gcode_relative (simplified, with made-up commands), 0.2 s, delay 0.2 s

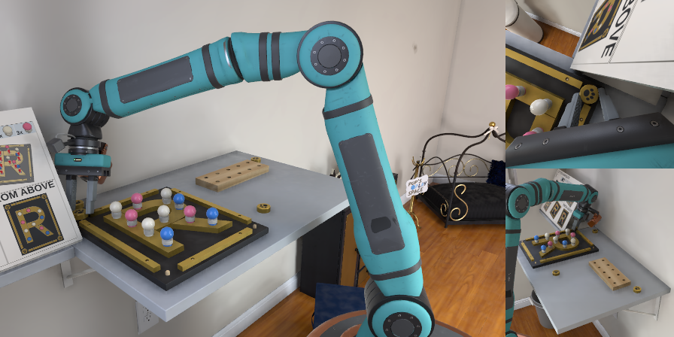R 698 346 44, -17 33 -93, 89 46 0, 33. Camera -68 849 437, 50 -80 -33, -85 -53 1

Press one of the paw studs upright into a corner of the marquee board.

G91 G1 X-0.2 Y-0.9 Z-5.9 A0.0 B0.0 C0.0 S22.9
